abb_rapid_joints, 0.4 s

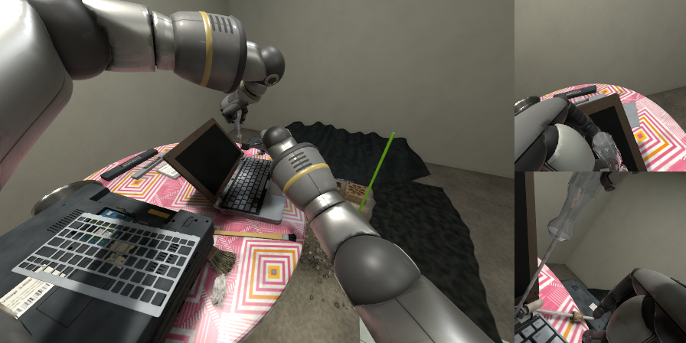R joints 114 -19 -45 47 9 -45 33, 916 237 67, 33 28 -90, 85 34 41, 7, tips 13 25 105, 13 53 106, 6 37 62, -8 34 55, -18 33 50. L joints -10 148 57 80 77 -98 154, 859 303 184, 39 12 -91, 27 -96 -1, 7, tips 14 -25 104, 14 -52 106, 5 -38 52, -9 -36 47, -18 -35 43. Torso joints 6. Camera 412 35 387, 72 32 -61, 40 -91 0
T_ROB_R: MoveAbsJ [114.1,-19.0,-44.9,47.0,8.8,-44.8,33.4], vmax, fine, tool0;
T_ROB_R: g_MoveTo 7.2;
T_ROB_R: Set_thumb [12.7,25.2,104.6];
T_ROB_R: Set_index [12.9,53.1,105.7];
T_ROB_R: Set_middle [5.6,36.8,61.9];
T_ROB_R: Set_ring [-8.4,34.2,55.2];
T_ROB_R: Set_little [-18.1,33.1,50.1];
T_ROB_L: MoveAbsJ [-9.9,147.7,56.8,80.0,77.2,-98.2,153.5], vmax, fine, tool0;
T_ROB_L: g_MoveTo 7.2;
T_ROB_L: Set_thumb [13.7,-25.1,104.0];
T_ROB_L: Set_index [14.0,-51.7,105.6];
T_ROB_L: Set_middle [5.5,-38.3,52.3];
T_ROB_L: Set_ring [-8.7,-36.1,47.2];
T_ROB_L: Set_little [-18.3,-34.7,43.0];
Set_torso [6.0];

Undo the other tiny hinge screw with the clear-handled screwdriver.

T_ROB_R: MoveAbsJ [114.3,-19.1,-44.8,46.6,8.8,-44.6,33.4], vmax, fine, tool0;
T_ROB_R: g_MoveTo 7.0;
T_ROB_R: Set_thumb [13.0,25.8,104.2];
T_ROB_R: Set_index [12.7,53.3,105.8];
T_ROB_R: Set_middle [5.6,36.7,61.9];
T_ROB_R: Set_little [-17.9,33.2,50.2];
T_ROB_L: MoveAbsJ [-11.4,147.8,58.1,78.8,77.0,-99.5,154.7], vmax, fine, tool0;
T_ROB_L: g_MoveTo 0.0;
T_ROB_L: Set_thumb [20.6,-42.6,98.4];
T_ROB_L: Set_index [16.0,-34.1,99.1];
T_ROB_L: Set_middle [5.4,-38.3,52.3];
T_ROB_L: Set_ring [-9.0,-35.5,46.9];
T_ROB_L: Set_little [-17.8,-34.0,43.8];
